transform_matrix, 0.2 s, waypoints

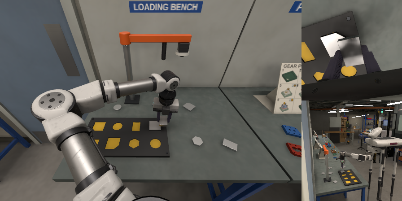R 675 -64 940, 2 3 -100, -7 -100 -3, 39. Base. Head 0 39. Camera 256 0 1401, 78 0 -63, 0 -100 0
matrix: 0.997 -0.074 0.015 0.675 -0.074 -0.997 0.031 -0.064 0.013 -0.032 -0.999 0.940; gripper: 0.039
base: 0.000 0.000 0.000
head: 0.001 0.679

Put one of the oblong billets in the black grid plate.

matrix: 0.999 -0.048 0.014 0.674 -0.048 -0.998 0.031 -0.010 0.013 -0.032 -0.999 0.934; gripper: 0.030
head: 0.003 0.677
